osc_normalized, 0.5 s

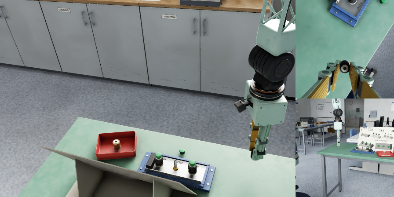R 435 402 100, 1 1 -100, 39 -92 0, 27. Camera 435 1161 921, 34 -70 -63, -93 -35 -11

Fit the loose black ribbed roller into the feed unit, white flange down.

[0.577, 0.197, 0.158, -0.003, -0.001, -0.246, 1.00]
